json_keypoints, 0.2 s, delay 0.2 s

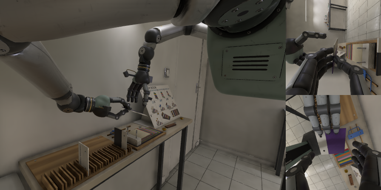R 473 -14 1039, 3 16 -99, 95 -33 -2, 100, tips 0 -60 145, 23 58 147, 0 58 147, -23 58 147. L 485 56 1009, -31 -93 -19, 5 19 -98, 0, tips 0 8 144, 23 -7 147, 0 -7 146, -23 -6 147. Base. Camera 28 496 1166, 63 -77 -14, -77 -64 5
{"right": {"points": [469.1, -33.2, 1157.2, 415.9, 5.7, 1040.3, 529.6, -33.4, 1037.4], "thumb": [0.0, -59.8, 144.5], "index": [23.0, 58.0, 146.5], "middle": [0.0, 58.1, 146.6], "ring": [-23.0, 58.1, 146.6]}, "left": {"points": [521.9, 167.7, 1032.6, 485.1, 57.9, 999.6, 484.1, 54.1, 1019.2], "thumb": [0.0, 8.1, 144.0], "index": [23.0, -7.1, 146.5], "middle": [0.0, -6.7, 145.9], "ring": [-23.0, -5.9, 147.1]}, "base": [0.0, 0.0, 0.000]}

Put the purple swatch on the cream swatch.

{"right": {"points": [468.7, -34.1, 1157.0, 415.0, 4.7, 1040.2, 529.5, -33.2, 1037.3], "thumb": [0.0, -60.0, 144.4], "index": [23.0, 58.4, 146.5], "middle": [0.0, 58.4, 146.5], "ring": [-23.0, 58.4, 146.6]}, "left": {"points": [524.6, 154.9, 1018.3, 485.5, 43.1, 996.6, 484.9, 41.2, 1016.5], "thumb": [0.0, -12.8, 132.8], "index": [23.0, 6.9, 139.5], "middle": [0.0, 4.3, 140.9], "ring": [-23.0, 7.8, 140.0]}}
